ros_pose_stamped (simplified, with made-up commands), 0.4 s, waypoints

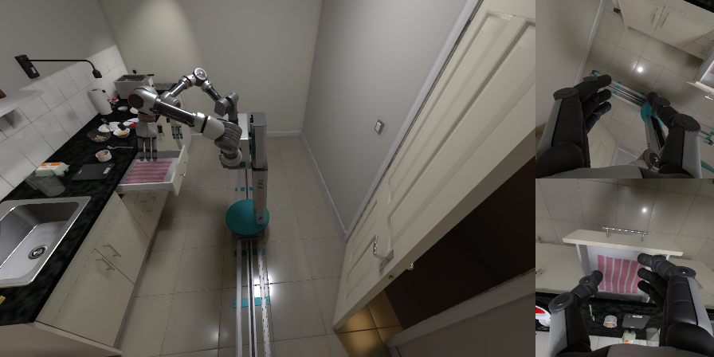R 460 -99 1120, 13 -2 -99, -19 98 -5, 51, tips 0 -42 145, 23 27 147, 0 27 147, -23 27 147. L 387 497 1379, 22 26 -94, 35 -92 -17, 52, tips 0 42 145, 23 -27 147, 0 -27 147, -23 -27 147. Base. Camera -35 1248 1910, -9 -73 -68, -99 10 3
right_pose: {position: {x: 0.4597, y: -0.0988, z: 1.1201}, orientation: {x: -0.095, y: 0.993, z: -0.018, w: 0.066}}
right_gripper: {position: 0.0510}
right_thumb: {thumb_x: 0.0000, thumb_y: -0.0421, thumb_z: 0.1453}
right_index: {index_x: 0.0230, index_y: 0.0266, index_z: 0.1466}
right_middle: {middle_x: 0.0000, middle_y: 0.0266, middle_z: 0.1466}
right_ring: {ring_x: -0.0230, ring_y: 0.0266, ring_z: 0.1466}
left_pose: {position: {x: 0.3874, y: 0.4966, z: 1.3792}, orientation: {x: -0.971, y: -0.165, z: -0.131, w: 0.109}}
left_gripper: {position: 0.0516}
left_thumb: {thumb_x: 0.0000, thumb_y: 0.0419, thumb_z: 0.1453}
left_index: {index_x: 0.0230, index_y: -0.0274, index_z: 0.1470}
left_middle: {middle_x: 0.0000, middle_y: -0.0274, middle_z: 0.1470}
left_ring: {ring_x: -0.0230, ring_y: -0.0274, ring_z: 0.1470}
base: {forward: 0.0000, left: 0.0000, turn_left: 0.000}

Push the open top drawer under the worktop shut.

right_pose: {position: {x: 0.4659, y: -0.1474, z: 1.0329}, orientation: {x: -0.137, y: 0.986, z: -0.025, w: 0.093}}
right_gripper: {position: 0.0239}
right_thumb: {thumb_x: 0.0000, thumb_y: -0.0242, thumb_z: 0.1452}
right_index: {index_x: 0.0230, index_y: 0.0148, index_z: 0.1468}
right_middle: {middle_x: 0.0000, middle_y: 0.0148, middle_z: 0.1468}
right_ring: {ring_x: -0.0230, ring_y: 0.0148, ring_z: 0.1468}
left_pose: {position: {x: 0.3752, y: 0.5225, z: 1.3743}, orientation: {x: -0.943, y: -0.233, z: -0.182, w: 0.153}}
left_gripper: {position: 0.0231}
left_thumb: {thumb_x: 0.0000, thumb_y: 0.0231, thumb_z: 0.1454}
left_index: {index_x: 0.0230, index_y: -0.0148, index_z: 0.1471}
left_middle: {middle_x: 0.0000, middle_y: -0.0148, middle_z: 0.1471}
left_ring: {ring_x: -0.0230, ring_y: -0.0148, ring_z: 0.1471}
